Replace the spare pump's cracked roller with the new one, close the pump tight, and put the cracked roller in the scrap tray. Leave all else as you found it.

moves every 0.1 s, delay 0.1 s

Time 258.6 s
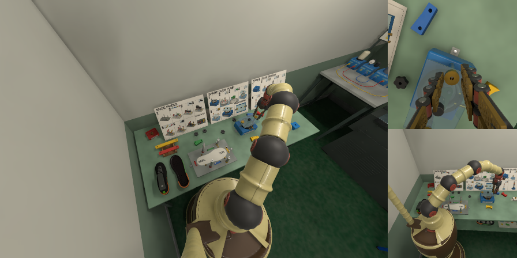C557 R632718424500600500574500433027e590599340

hold
R500497497500502499495
R500497497500520499500
R500497497501543500500
R500497497501556500500
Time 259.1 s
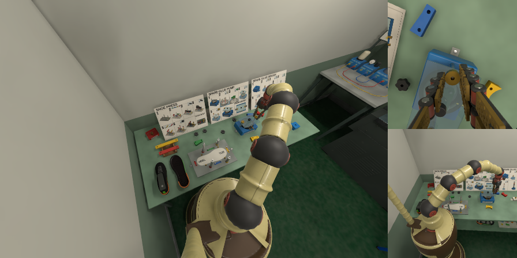C557 R632718424500600500559500419024e590599340

R500497497501560500500
R499497497500561500500
R499497497500561500500
R499497497500560499500
R499497497500560499500
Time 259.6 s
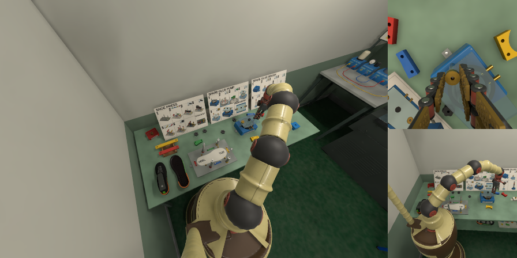C557 R632718424500600500455500411024e589599340

R499498497501560500500
R499498497501561500500
R499498497501561500500
R499498497500560500500
R499498497500560500500
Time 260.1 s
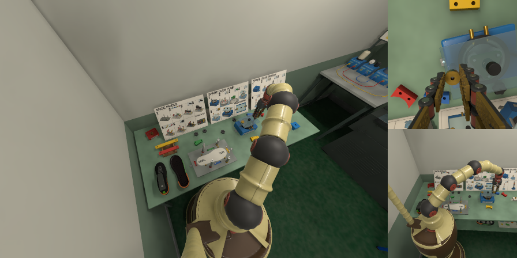C557 R632718424500600500400500500024e590600340

R499498497500561500500
R499498498501561499500
R499498498501560499500
R499498498501560500500
R499498498501560500500
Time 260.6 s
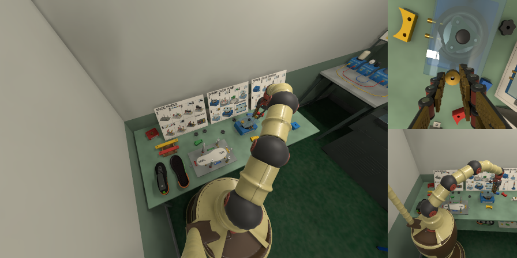C557 R632718424500600500446500584024e590600340

R499498498501560500500
R499498498501560500500
R500498498501560500500
R500498498501559499500
R500497498501559499500
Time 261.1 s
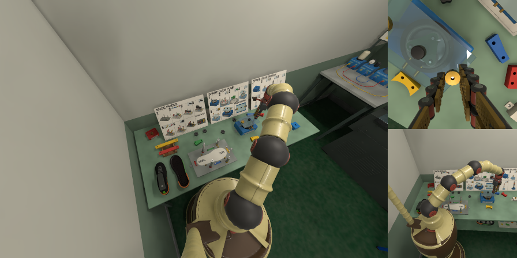C557 R632718424499600500552501586024e590600340

R500497498501560499500
R500497498501560499500
R500497498501558499500
R500497498500540499500
R500497498500517500500
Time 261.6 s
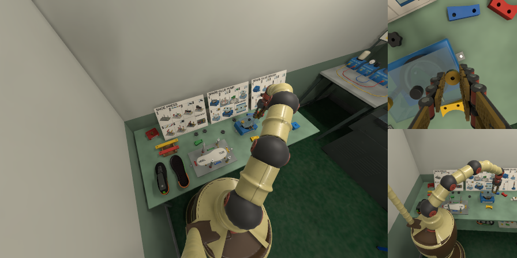C557 R632718424500600501599500486024e590599340

hold
hold
R499498498
hold
hold
R499498498500500500500
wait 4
R499498498500500500515
R499498498500500500509
hold
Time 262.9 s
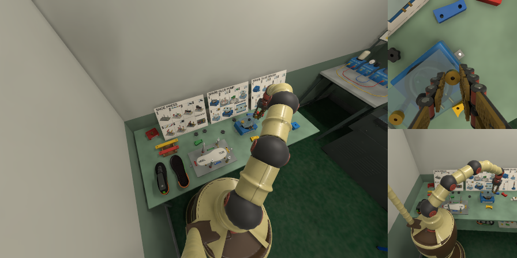C557 R632718424500600501598500478024e590599340

hold
hold
hold
R499497499500497500500
R499497499500477499500
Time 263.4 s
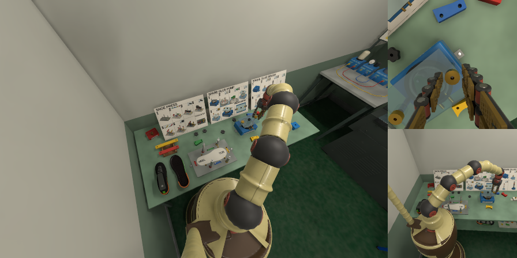C557 R632718424500600501598501479033e590600340

R500497498500454499500
R499498498499443500500
R500498498499441500500
R499498498499440500500
R499498498500440500500
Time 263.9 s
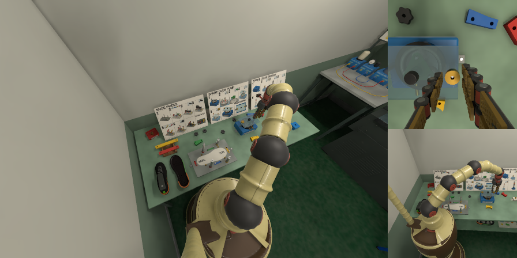C557 R632718424500600500585500553033e590600340

R499498498500440501500
R499497498499441500500
R499497499499441500500
R499498499499440500500
R499499499499440500500
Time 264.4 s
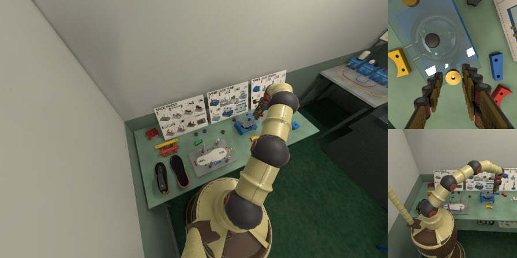C557 R632718424499600500480500598033e590600340

R499498499499440500500
R499498498500440500500
R499498498500441500500
R499498498499441500500
R499497499499440500500
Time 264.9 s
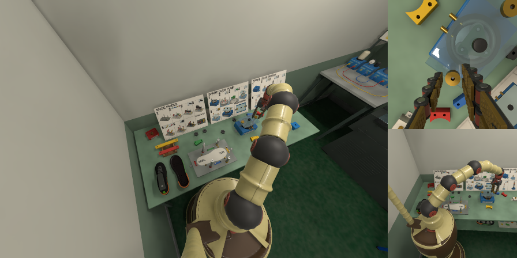C557 R632718424500600500407500536033e590600340

R499498499499440500500
R500498498500440500500
R499498498500441500500
R499497498499441500500
R499497499499440500500
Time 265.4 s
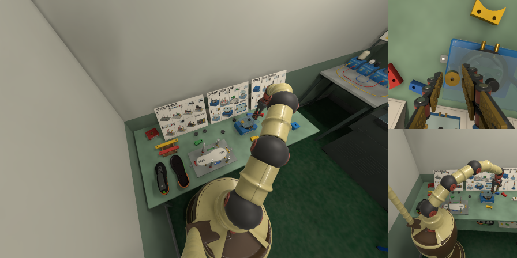C557 R632718424500600500426500433033e590599340

R499498499500440500500
R499498499500440500500
R499498498499441500500
R499497499499441500500
R499498499500443500500
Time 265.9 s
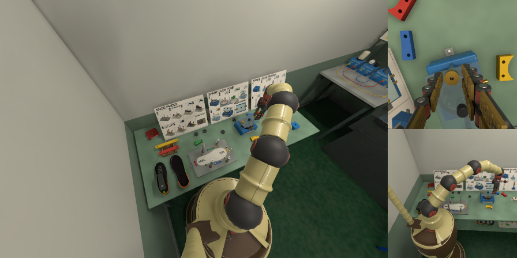C557 R632718424501600500527500404033e590599340

R499498499500462500500
R499498498500485500500
R499497498
hold
R499498498500501500485
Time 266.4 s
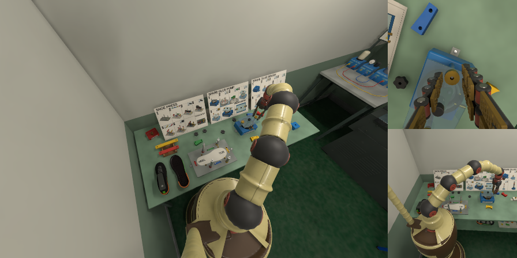C557 R632718424500600500574500433033e590599340

hold
hold
hold
hold
hold
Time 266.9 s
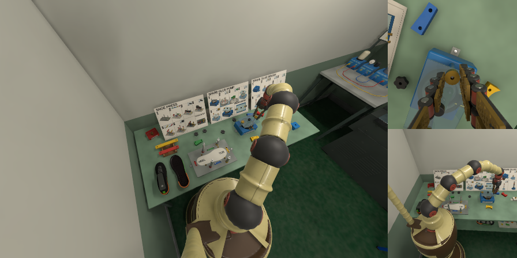C557 R632718424500600500574500433025e590599340

hold
R500497498500500500492
R500497498500502500500
R500497498500520500500
R500497498501540500500
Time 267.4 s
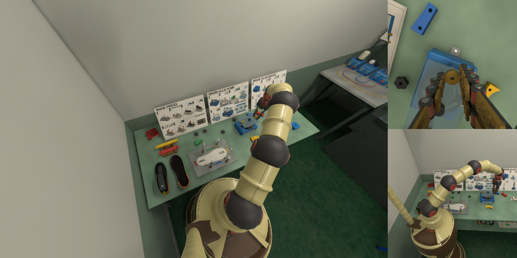C557 R632718424500600500573500432024e590599340

R500497498501551499500
R500497498501554499500
R500497498501554500500
R500497498501554500500
R500497497501554500500
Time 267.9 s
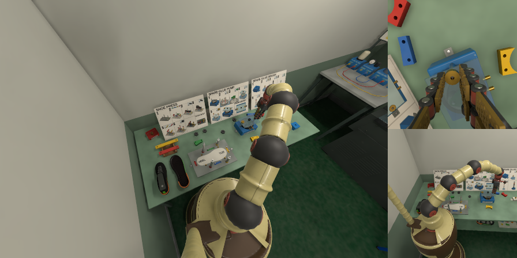C557 R632718424500600500485500401024e590599340

R500497497501554499500
R500497497500554499500
R500497497500554500500
R500497497501554500500
R500497497501553500500
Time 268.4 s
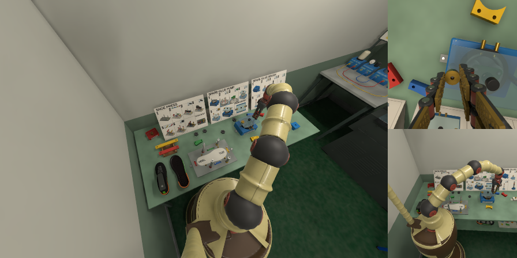C557 R632718424500600499409500458024e590600340

R500497497500548499500
R499497497500542499500
R499497497500533500500
R499498497500524500500
R499498498500514500500
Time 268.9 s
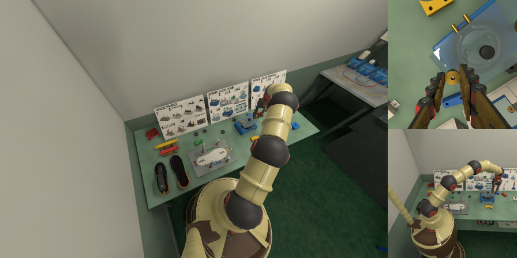C557 R632718424500600500405500530024e590600340

R499498498
hold
hold
R499498498500508500500
R499498498500516500500
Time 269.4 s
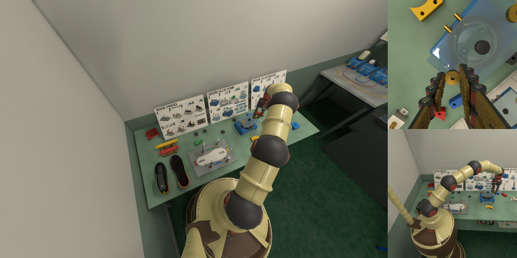C557 R632718424500600500407500538024e590600340

R499498498500517500500
R499498498500515500500
R500498498500509499500
hold
hold
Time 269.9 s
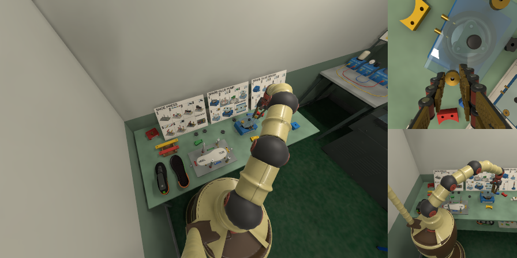C557 R632718424499600499419500558024e590600340

R500498498500501500526
hold
hold
hold
hold
hold
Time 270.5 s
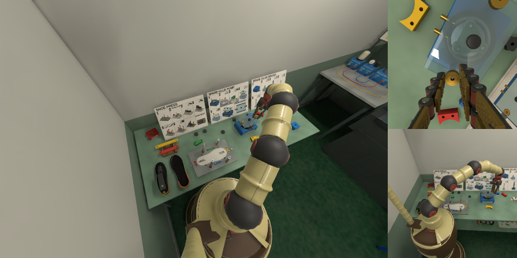C557 R632718424499600499419500559025e590600340

hold
hold
hold
hold
R499496499
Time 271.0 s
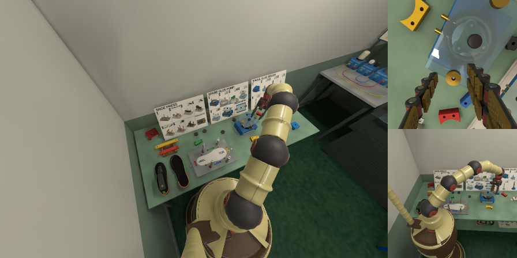C557 R632718424499600499419500559050e590600340

R499490499
R499482498
R498472496
R496464493
R491461484
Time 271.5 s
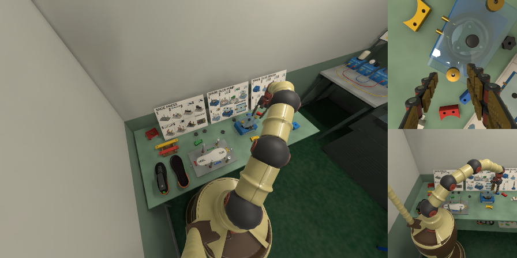C557 R632712423499600499419500559050e589596339

R486464474
R483472466
R481481463
R483490468
R487495476
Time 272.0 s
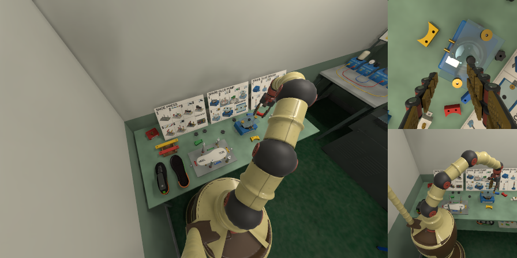C557 R625696411500600500419500559050e584576328

R493498487
R497499495
hold
hold
R499497498
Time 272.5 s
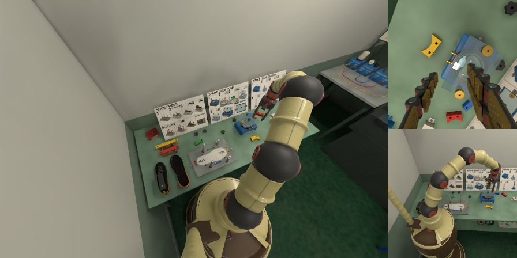C557 R622696405500600499419500559050e582571324

hold
hold
hold
hold
hold
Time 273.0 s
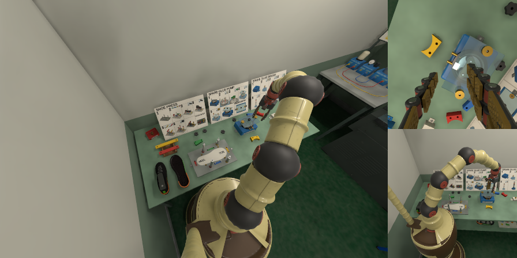C557 R622695404499600499419500559050e582571325

hold
hold
hold
hold
hold
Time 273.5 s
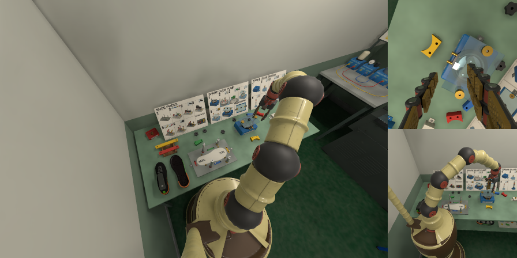C557 R622695404499600499419500559050e582571324

done
